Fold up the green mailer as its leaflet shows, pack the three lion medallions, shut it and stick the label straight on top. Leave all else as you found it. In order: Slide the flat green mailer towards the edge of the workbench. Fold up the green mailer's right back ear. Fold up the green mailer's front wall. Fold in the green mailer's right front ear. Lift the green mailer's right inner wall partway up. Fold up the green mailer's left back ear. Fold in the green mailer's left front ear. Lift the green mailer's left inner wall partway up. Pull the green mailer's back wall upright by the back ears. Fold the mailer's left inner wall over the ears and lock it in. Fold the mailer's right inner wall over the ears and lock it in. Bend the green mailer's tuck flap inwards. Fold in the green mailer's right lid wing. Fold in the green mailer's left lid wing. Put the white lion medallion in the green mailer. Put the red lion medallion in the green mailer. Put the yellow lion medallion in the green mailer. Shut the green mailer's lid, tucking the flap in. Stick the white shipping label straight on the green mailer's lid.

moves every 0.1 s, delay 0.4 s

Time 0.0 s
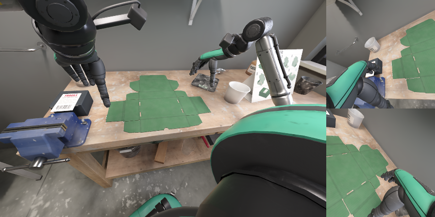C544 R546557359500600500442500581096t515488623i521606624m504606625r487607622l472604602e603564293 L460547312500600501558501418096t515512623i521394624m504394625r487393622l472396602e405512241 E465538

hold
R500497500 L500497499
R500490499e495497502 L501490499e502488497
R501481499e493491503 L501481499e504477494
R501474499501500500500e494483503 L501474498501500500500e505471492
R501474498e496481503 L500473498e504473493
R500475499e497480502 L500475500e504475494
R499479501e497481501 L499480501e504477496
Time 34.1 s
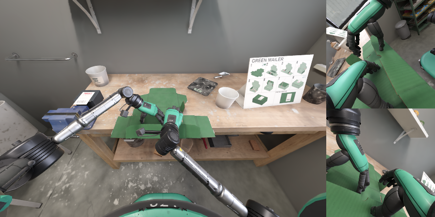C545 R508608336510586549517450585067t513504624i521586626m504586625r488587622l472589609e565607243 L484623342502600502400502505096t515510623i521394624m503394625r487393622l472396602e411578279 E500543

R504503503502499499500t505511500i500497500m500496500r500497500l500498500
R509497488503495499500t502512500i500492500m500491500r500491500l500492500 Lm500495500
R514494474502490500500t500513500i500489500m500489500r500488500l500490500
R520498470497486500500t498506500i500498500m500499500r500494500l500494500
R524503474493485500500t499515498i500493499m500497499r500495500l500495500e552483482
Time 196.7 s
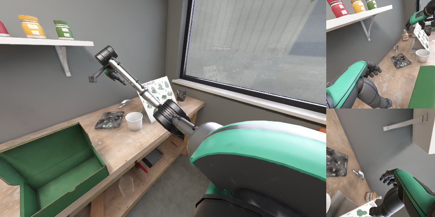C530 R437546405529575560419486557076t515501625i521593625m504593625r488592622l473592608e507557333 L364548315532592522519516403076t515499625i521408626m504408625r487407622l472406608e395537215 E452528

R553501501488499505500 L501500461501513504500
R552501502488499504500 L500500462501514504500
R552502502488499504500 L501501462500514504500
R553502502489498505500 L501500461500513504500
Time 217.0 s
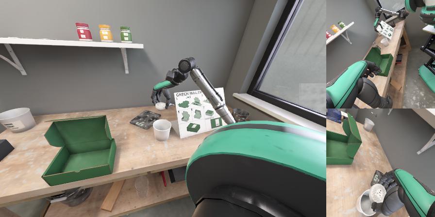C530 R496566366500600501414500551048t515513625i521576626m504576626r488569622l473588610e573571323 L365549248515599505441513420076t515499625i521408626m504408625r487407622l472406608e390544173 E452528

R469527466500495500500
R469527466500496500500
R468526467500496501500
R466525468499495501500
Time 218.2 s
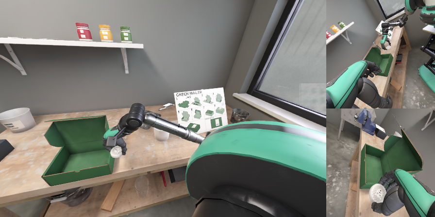C530 R451599325500600501404499528048t515513625i521576626m504576626r488569622l473588610e552586323 L365549248515599505441513420076t515499625i521408626m504408625r487407622l472406608e390544173 E452528

R448504511498494500500
R453504515497495500500
R471502511498497500500
R490500505499499501500
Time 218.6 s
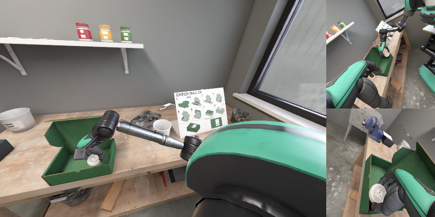C530 R429603320499600504402498518048t515513625i521576626m504576626r488569622l473588610e531590322 L365549248515599505441513420076t515499625i521408626m504408625r487407622l472406608e390544173 E452528

hold
hold
hold
R500500501
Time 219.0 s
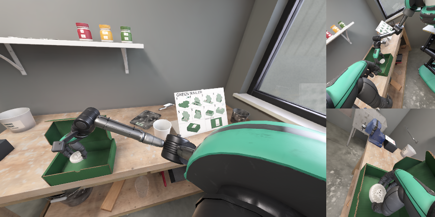C530 R411604323500600501401500510048t515513625i521576626m504576626r488569622l473588610e514586321 L365550248515599505441513420076t515499625i521408626m504408625r487407622l472406608e390544173 E452528

R500500502
R500500502
R500500501
hold
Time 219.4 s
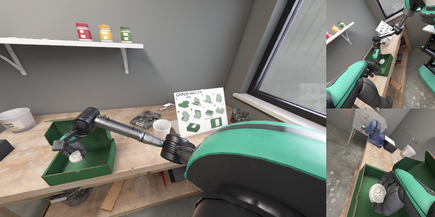C530 R410604324499600501401499510048t515513625i521576626m504576626r488569622l473588610e514587321 L365549248515599505441513420076t515499625i521408626m504408625r487407622l472406608e390544173 E452528

hold
R500519499
R500538498
R501544498
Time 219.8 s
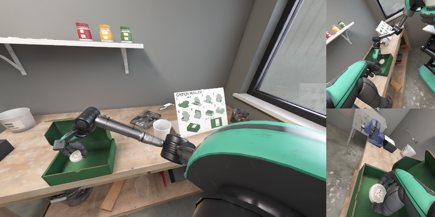C530 R410605325499600501401499510048t515513625i521576626m504576626r488569622l473588610e514587321 L365549248515599505441513420076t515499625i521408626m504408625r487407622l472406608e390544173 E452528

R501539499
R501530500
R500520500
R500510500
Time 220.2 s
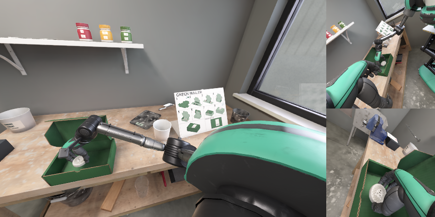C530 R410615324499600501401499510048t515513625i521576626m504576626r488569622l473588610e516589319 L365549248515599505441513420076t515499625i521408626m504408625r487407622l472406608e390544173 E452528

hold
hold
hold
hold
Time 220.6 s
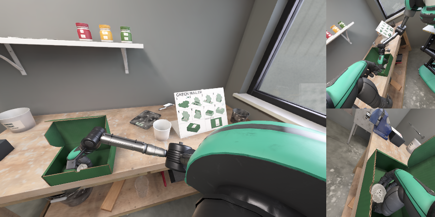C530 R410626324499600501401499510048t515513625i521576626m504576626r488569622l473588610e518593316 L365549248515599505441513420076t515499625i521408626m504408625r487407622l472406608e390544173 E452528

R501500499
hold
hold
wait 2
Rt501511499i500494499m500496499
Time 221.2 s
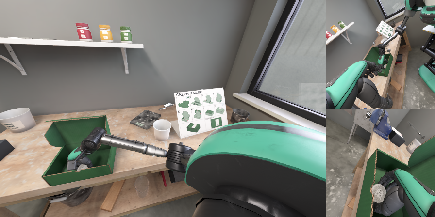C530 R410627324499600501401499510047t515513625i521576626m504576626r488569622l473588610e518593316 L365549248515599505441513420076t515499625i521408626m504408625r487407622l472406608e390544173 E452528

Rt499500500i500499500m500499500l500501500
Rt500499500i500501500m500501500r500501500
Rt500499500i500502500m500502500r500502500l500502499
Rt500499500i500502500m500503500r500503500l500502499
Rt500498500i500503500m500503500r500504500l500503499
Rt500493500i500508500m500511500r500512500l500508497
Rt500488500i500513500m500516500r500515501l500511495
Rt500491500m500517499r500515500
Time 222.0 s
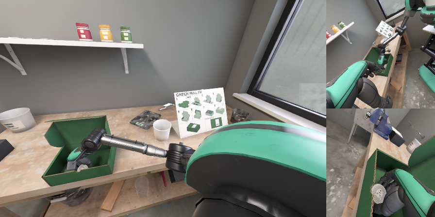C530 R410627324499600501401499510052t515511625i521578626m504578626r488571622l473589609e518593316 L365549248515599505441513420076t515499625i521408626m504408625r487407622l472406608e390544173 E452528

Rt500497499m500513498r500511499l500504498
Rm500503499l499500500
R500499500m500496501l500498501
Rm500494501l500497502
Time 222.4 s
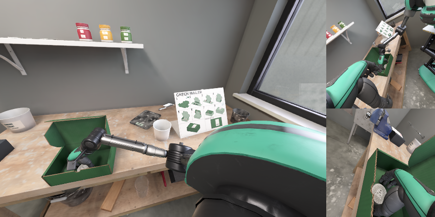C530 R410627324499600501401499510073t515502625i521589626m504590626r488585623l473599605e518593316 L365549248515599505441513420076t515499625i521408626m504408625r487407622l472406608e390544173 E452528

Rl500497502
R500494500l500496502
R500485500l500496502
R500471500
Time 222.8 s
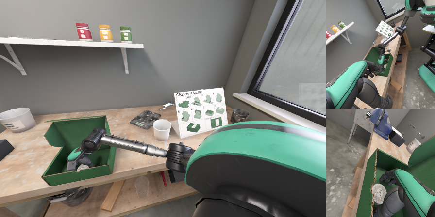C530 R410627324499600501401499510077t515501624i521592626m504595625r488593621l472600605e518593316 L365549248515599505441513420076t515499625i521408626m504408625r487407622l472406608e390544173 E452528

R500457500
R506454498
R516462494501502500500
R529475491502503500500
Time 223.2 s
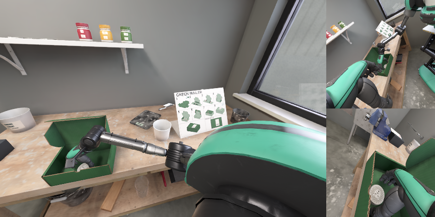C530 R410623324499600501401499510076t515501624i521592626m504593625r488593621l472595607e518593317 L365549248515599505441513420076t515499625i521408626m504408625r487407622l472406608e390544173 E452528

R542486489503505500500
R550494491501506500500
R553497497499506499500
R553497505497506499500
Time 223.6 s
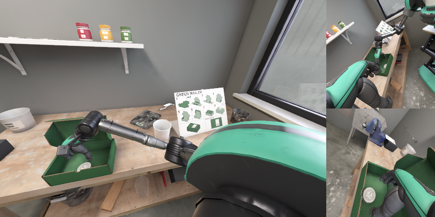C530 R414607323498600502401498512076t515501624i521592626m504593625r488593621l472594607e518589320 L365549248515599505441513420076t515499625i521408626m504408625r487407622l472406608e390544173 E452528

R551494511497506499500
R548489516498507498500
R546484521499508498500
R544481524499508499500
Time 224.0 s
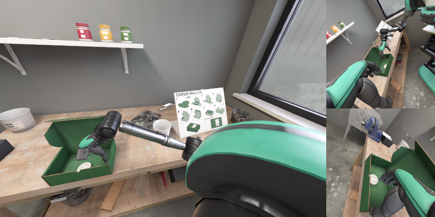C530 R436602320498600503402497521076t515501624i521592626m504593625r488593621l472594607e535590322 L365549248515599505441513420076t515499625i521408626m504408625r487407622l472406608e390544173 E452528

R542479526499508500500
R539477529500507499500e533480497
R535474533500505499500e524485497
R532473535499505499500
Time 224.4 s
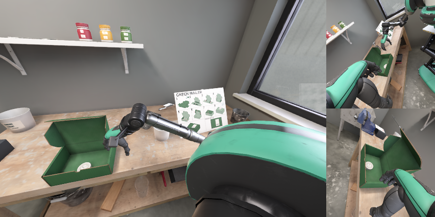C530 R457597327499600501405499531076t515501624i521592626m504593625r488593621l472594607e556585323 L365549248515599505441513420076t515499625i521408626m504408625r487407622l472406608e390544173 E452528

R531472535499505499500
R531472535500504500500
R532472534500504500500
R532472534500504499500
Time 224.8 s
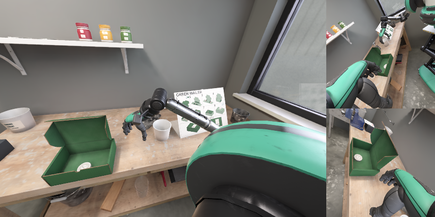C530 R473586340499600501408499540076t515501624i521592626m504593625r488593621l472594607e570576322 L365549248515599505441513420076t515499625i521408626m504408625r487407622l472406608e390543173 E452528

R531473534501505499500
R530473534501505500500
R530472534500504500500
R531473534500504499500
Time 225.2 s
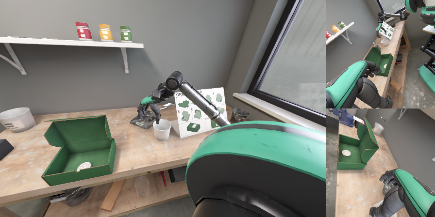C530 R485576353499600500411499545076t515501624i521592626m504593625r488593621l472594607e575574321 L365549248515599505441513420076t515499625i521408626m504408625r487407622l472406608e390544173 E452528

R532474534501505499500
R535479531501506500500
R540486528502507501500
R544492526503507502500
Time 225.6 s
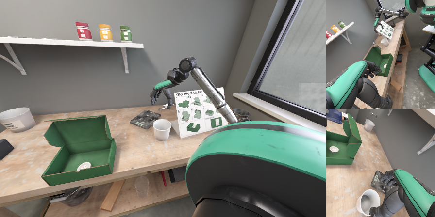C530 R500562370499600500414499552076t515501624i521592626m504593625r488593621l472594607e575569323 L365549248515599505441513420076t515499625i521408626m504408625r487407622l472406608e390544173 E452528

R546496525503508502500
R547498525503509502500
R548499525503509502500
R548499525503508502500
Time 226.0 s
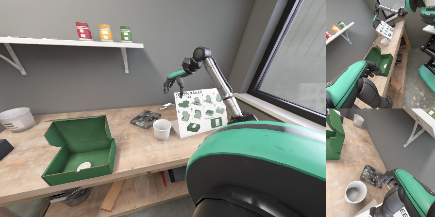C530 R516554384498600502420497559076t515501624i521592626m504593625r488593621l472594607e576564325 L365549248515599505441513420076t515499625i521408626m504408625r487407622l472406608e390544173 E452528

R548499524503508502500
R547498524504509502500
R547498525504509501500
R547498525503509501500
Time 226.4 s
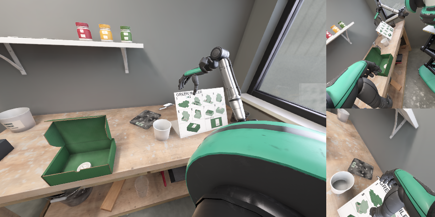C530 R537553395494600507428491569076t515501624i521592626m504593625r488593621l472594607e577567323 L365549248515599505441513420076t515499625i521408626m504408625r487407622l472406608e390544173 E452528

R548498525503509502500
R548498525504509502500
R547498525504509502500
R536498519503507501500
